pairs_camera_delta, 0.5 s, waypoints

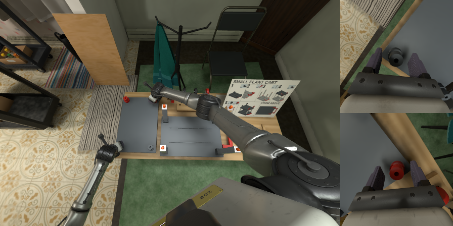R -123 -112 891, -29 18 94, 51 -80 31, 64. L -344 217 763, -17 6 98, 87 -45 18, 64. Base. Head -29 69. Camera 871, 0 -36 -93

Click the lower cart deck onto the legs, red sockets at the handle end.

R: position x=-2 y=+1 z=+6 rotation rx=+0.3 ry=-0.1 rz=-0.2 grip=-40 | L: position x=-1 y=+1 z=+7 grip=-39 | base forward=+0 left=+0 turn_left=+0.0
